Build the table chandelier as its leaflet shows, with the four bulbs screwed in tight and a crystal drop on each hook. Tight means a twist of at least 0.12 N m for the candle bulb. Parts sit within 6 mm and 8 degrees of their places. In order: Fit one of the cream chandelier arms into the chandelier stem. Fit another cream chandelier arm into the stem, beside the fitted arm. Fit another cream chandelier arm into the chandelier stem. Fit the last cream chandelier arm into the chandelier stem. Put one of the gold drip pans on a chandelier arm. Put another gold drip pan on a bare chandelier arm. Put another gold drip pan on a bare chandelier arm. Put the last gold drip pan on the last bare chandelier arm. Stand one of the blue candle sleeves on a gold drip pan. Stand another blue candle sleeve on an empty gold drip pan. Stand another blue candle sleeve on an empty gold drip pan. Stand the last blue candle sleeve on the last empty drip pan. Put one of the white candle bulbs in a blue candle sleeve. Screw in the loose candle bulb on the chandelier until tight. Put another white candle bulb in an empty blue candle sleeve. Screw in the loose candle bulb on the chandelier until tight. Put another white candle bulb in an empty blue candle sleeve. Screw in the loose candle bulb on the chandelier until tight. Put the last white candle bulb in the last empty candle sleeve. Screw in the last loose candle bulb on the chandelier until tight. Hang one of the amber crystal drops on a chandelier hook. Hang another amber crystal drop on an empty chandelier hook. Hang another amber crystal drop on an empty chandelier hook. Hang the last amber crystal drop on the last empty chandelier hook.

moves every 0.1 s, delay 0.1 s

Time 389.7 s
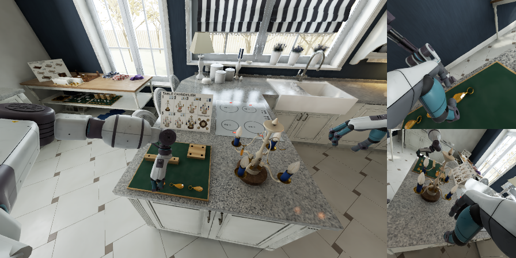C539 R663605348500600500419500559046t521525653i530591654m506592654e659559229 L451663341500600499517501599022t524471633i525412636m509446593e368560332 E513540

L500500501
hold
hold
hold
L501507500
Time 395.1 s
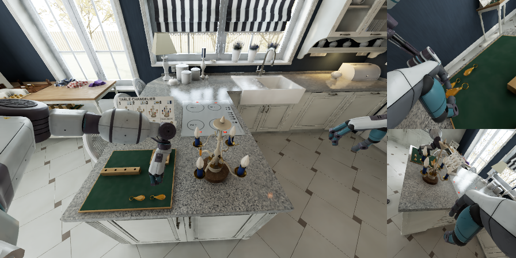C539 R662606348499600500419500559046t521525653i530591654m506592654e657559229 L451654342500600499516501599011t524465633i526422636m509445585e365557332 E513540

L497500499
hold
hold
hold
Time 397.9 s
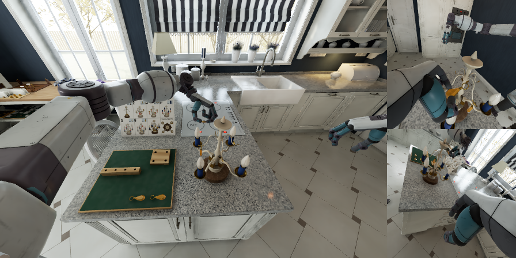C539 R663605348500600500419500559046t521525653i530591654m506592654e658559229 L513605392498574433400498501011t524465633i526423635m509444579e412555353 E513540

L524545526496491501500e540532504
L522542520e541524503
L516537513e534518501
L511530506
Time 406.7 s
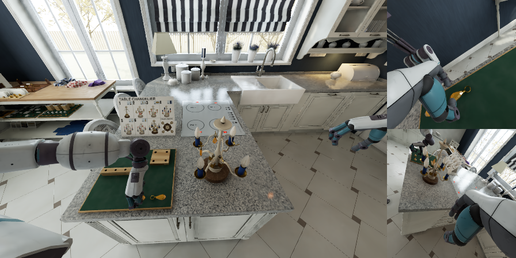C539 R663605348500600500419500559046t521525653i530591654m506592654e659559229 L429664324500600500498500600022t524472634i525412635m509446593e342568304 E513540

hold
hold
L501508499
L502516499
L502519499
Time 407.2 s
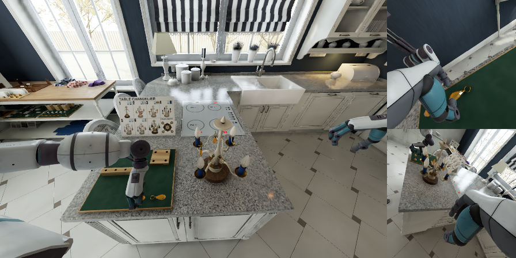C539 R663605348500600500419500559046t521525653i530591654m506592654e659559229 L429667323500600500498500600022t524472634i525412635m509446593e343570305 E513540

L501517501
L500513500
L500510500
L500505500
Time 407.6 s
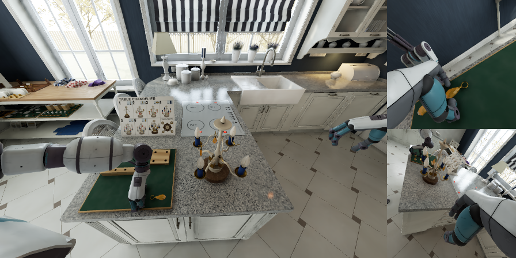C539 R663605349500600500419500559046t521525653i530591654m506592654e658559230 L429672324499600500498500600022t524471633i525412634m509446593e344572306 E513540

hold
hold
hold
hold
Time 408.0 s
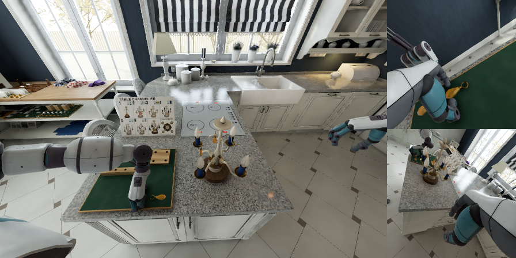C539 R663605348500600500419500559046t521525653i530591654m506592654e658559229 L429672323499600500498500600022t524472633i525413634m509446593e344572306 E513540

L500502501t500497500i500502501
L500501501t500494500i501506501
L500500501t500490500i501509501
Lt500490500i501511501
Li500504501
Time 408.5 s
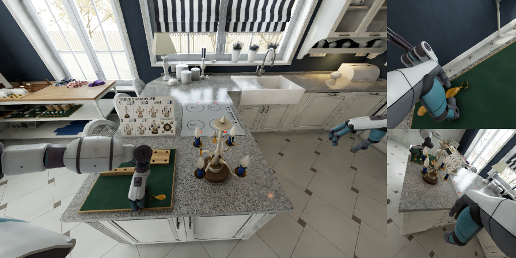C539 R663605348500600500419500559046t521525653i530591654m506592654e658559229 L429671323499600500498500600012t524465633i526419635m509446593e344572306 E513540

Lt500505499i500500499
Lt500503498i500502498m500500497
Lt500502498m500501496
Lt500498499i500504499
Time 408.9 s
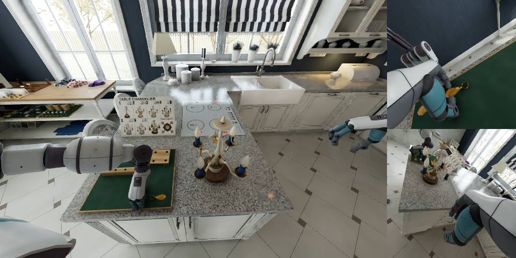C539 R663605348500600500419500559046t521525653i530591654m506592654e658559229 L429672323500600500498500600013t524467632i526421634m509446590e344572306 E513540

Lm500500496
Lt500497500i500503500m500500496
Li500504499m500500496
L500497500t501497499i501504499m500500496
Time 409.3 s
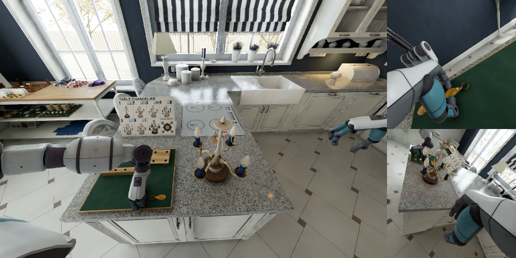C539 R663605348500600500419500559046t521525653i530591654m506592654e659559229 L429672323500600500498500600011t524465633i526422635m509446586e344572306 E513540

L500492500i501505499m500500496
L500485500m500500496
L500482500t499498499i500503499m500499497
L500487500t499499500i500502499m500499500
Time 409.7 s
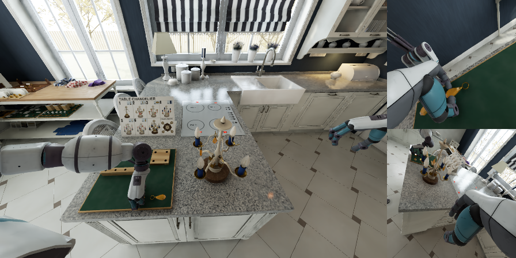C539 R663605348500600500419500559046t521525653i530591654m506592654e659559229 L429667323500600500498500600010t525465633i527422635m509446581e343570305 E513540

L499495500500499500500m500499502
Lm500500504
Lt500499499
hold
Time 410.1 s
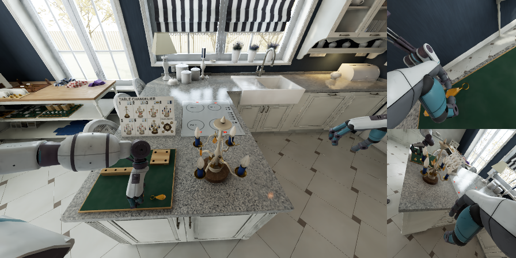C539 R663605348500600500419500559046t521525653i530591654m506592654e658559229 L429665323500600500497500600011t524465634i526422635m509445583e342569304 E513540

L504497499
L511490499t500498500i500502500m500500501
L521481498t500498500i500502500
L530474497i500500501m500500509e511498516
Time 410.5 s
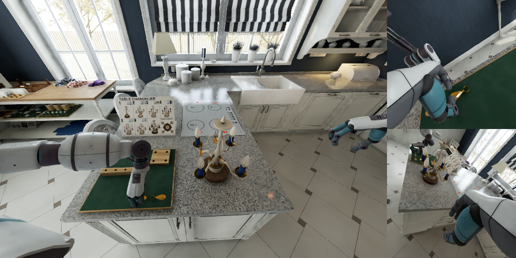C539 R663605348500600500419500559046t521525653i530591654m506592654e659559229 L432663323500600500497500600008t524464633i527425635m509445585e344570306 E513540

L539469496500504501500t500496500i500502501m500500508e520500527
L547464496500511504500t500495500e534504541
L552461495499519506500t500495500e549508551
L540469497499518505500t500499500i500502499e544505542
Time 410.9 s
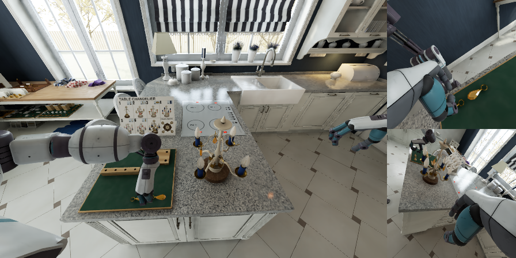C539 R663605348500600500419500559046t521525653i530591654m506592654e659559229 L448649321497600501507499600003t524459633i527426636m509446593e357570320 E513540

L520485498t500498499i500503498m500500498
Lt500499500i500499500m500500501
Li500499500m500500501
Li500498501
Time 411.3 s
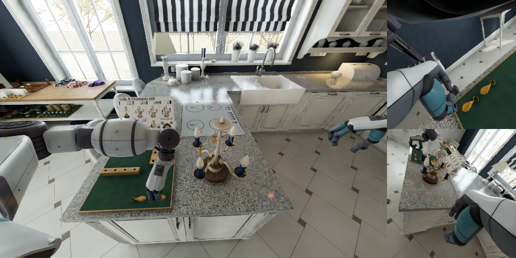C539 R663606348500600500419500559046t521525653i530591654m506592654e658559229 L455643320493600501519501598000t524457633i527428635m509446592e362571325 E513540

hold
hold
hold
hold
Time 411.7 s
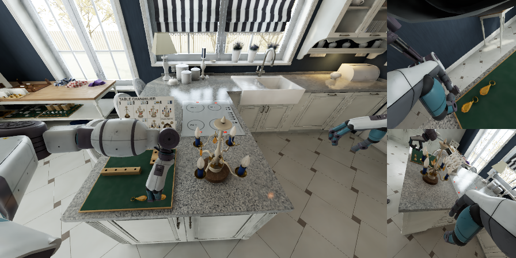C539 R663605348500600500419500559046t521525653i530591654m506592654e658559229 L455643320493600501519501598001t524457633i527426635m509446593e362571325 E513540

L499500500500501500500
hold
hold
hold
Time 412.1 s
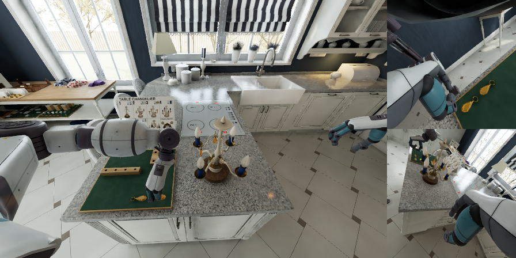C539 R663605349500600500419500559046t521525653i530591654m506592654e659559229 L455643320493600501520501598001t524457633i527426635m509446593e363571326 E513540

hold
hold
hold
hold
L490507501500497498500t500503500i499497500
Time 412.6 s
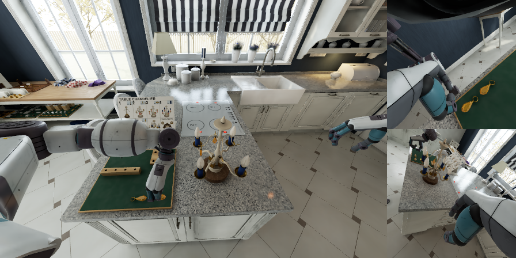C539 R663605348500600500419500559046t521525653i530591654m506592654e659559229 L455643320493600501520501598001t524457633i527426635m509446593e363571326 E513540

L480515502500493496500t500507500i499493500
L467525502499487493500t500510501i499491500
L460530503499484492500t500511502i499489500
L457532504500484496500t500508502
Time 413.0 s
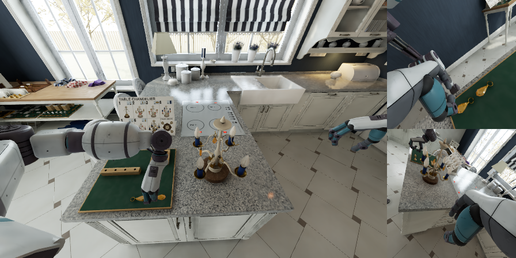C539 R663605348500600500419500559046t521525653i530591654m506592654e658559229 L444652321501600499505501600015t524467634i526417635m509446593e350570313 E513540

L462530504501487501500t500505500
L472526503501492503500t500502499
L481520502
L490511502t500500499
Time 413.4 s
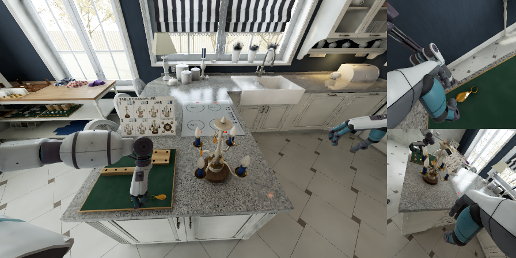C539 R663605349500600500419500559046t521525653i530591654m506592654e659559229 L433662323500600499492501600022t524471634i525413635m509446593e343570305 E513540

hold
L499500500
hold
hold
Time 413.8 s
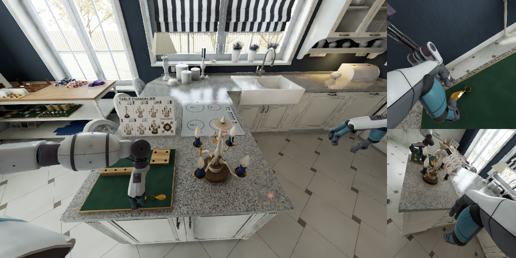C539 R663605349500600500419500559046t521525653i530591654m506592654e659559229 L431664323500600500492500600022t524471633i525413635m509446593e342570304 E513540

hold
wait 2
L501500500
hold
hold
